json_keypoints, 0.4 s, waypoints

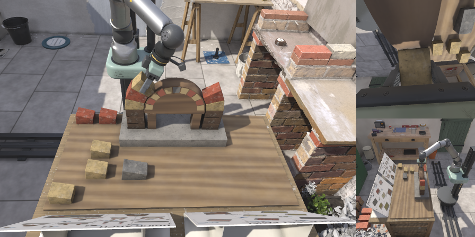R 576 133 278, 0 -45 -89, 100 -1 0, 56. Base. Camera 1344 181 858, -71 9 -70, 6 100 7
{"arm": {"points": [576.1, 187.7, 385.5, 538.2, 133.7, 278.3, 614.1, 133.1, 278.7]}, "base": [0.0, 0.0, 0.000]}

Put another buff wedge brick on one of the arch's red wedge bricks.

{"arm": {"points": [575.7, 187.7, 385.4, 527.2, 133.8, 278.1, 624.4, 133.0, 278.6]}, "base": [0.0, 0.1, 0.000]}
